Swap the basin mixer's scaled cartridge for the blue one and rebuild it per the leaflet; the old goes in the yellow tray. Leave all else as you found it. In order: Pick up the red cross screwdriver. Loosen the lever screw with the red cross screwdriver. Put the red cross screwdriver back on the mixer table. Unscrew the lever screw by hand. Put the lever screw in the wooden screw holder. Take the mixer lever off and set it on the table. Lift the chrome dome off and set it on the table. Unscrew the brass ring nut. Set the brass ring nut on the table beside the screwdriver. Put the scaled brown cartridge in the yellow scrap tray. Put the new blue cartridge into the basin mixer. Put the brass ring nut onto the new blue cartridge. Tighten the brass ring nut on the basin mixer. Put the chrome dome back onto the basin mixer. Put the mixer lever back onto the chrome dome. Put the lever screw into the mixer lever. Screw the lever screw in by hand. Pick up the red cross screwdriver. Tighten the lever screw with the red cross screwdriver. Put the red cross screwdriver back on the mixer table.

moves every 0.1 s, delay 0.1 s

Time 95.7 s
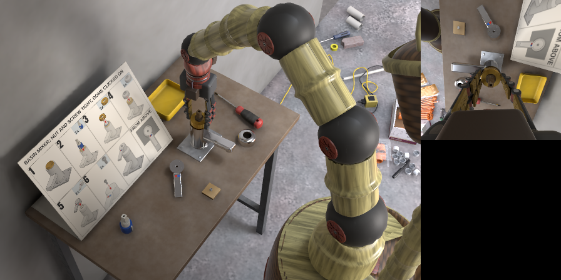C554 R492841515500600500405500531049e539698455

R501499499501485500500
hold
R501499499500500500500
hold
R500498499500504500500
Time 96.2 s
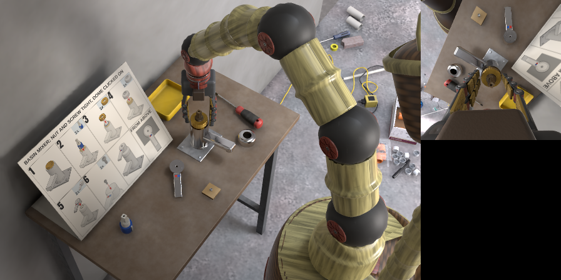C554 R492841515500600500400500498057e539698455

R500498499500523500500
R501498499500545500500
R501498499500558500500
R501498499501560500500
R501498499501560500500
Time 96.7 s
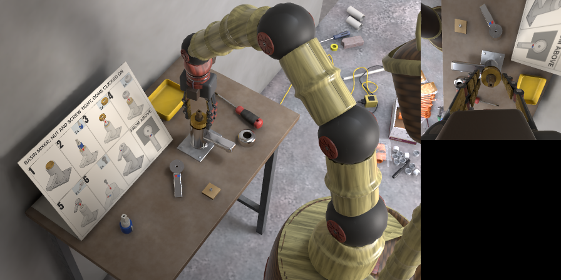C554 R492841515500600500412500547057e539698455

R501498498500560500500
R501498498500560501500
R501498499500560500500
R501498499500560500500
R500498499500560500500
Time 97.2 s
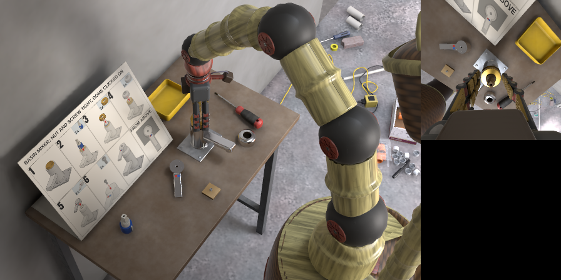C554 R492841515500600500496500600057e539698455

R500498499500560500500
R501498499500560500500
R501498499500561501500
R501498499500561501500
R501498498500560500500
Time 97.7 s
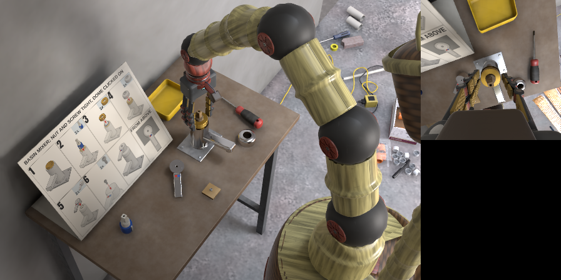C554 R492841515500600500585500553057e539698455

R501498498500560500500
R500498499500560500500
R500498499500560500500
R501498499500560500500
R501498499500560500500
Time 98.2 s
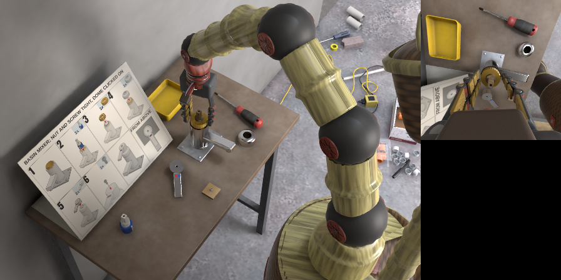C554 R492841515500600500589500454057e539698455

R501498499500560501500
R500498499500560501482
R501498498500560500500
R500498499500556500500
R500498499501537500500
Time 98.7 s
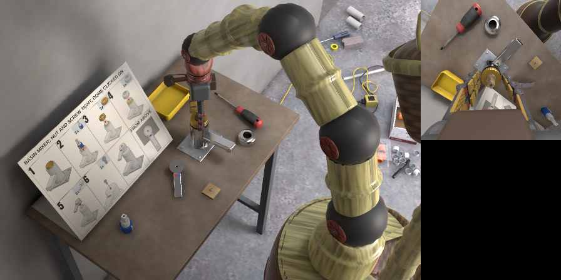C554 R492841515500600500505500400057e539699455

hold
R501498498500503500500
R501498499500500500500
hold
hold
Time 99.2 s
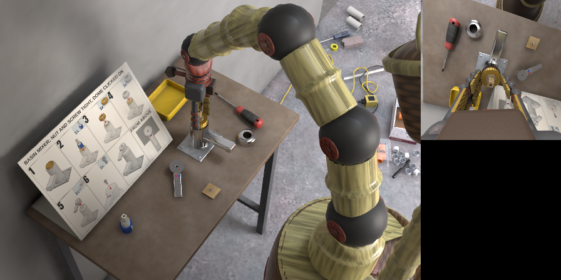C554 R492841515500600500472500404049e539699455

hold
R501498499500477500500
R501498499500453500500
R501498499500440500500
R501498499500440500500
